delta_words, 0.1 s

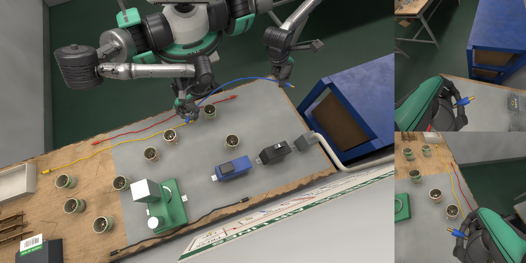R -78 628 315, 17 89 -43, -86 35 38, 0, tips 18 36 106, 18 57 108, 7 45 63, -10 43 55, -22 42 51. L 279 606 433, 8 88 -48, -52 -37 -77, 0, tips 18 -35 106, 19 -57 107, 6 -45 63, -10 -42 56, -22 -41 51. Base. Camera 1609, -7 92 39, 100 8 0

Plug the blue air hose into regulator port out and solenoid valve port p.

R right 10 up 3 near 8 tipnear 2 ccw 11 tipright 5 close 1t504524483i506476481m500500500r500500500l501500500 L left 20 down 12 near 14 tipaway 1 cw 6 tipright 1 close 1t503477484i505524482m500500500r500500500l501501501 B500500500
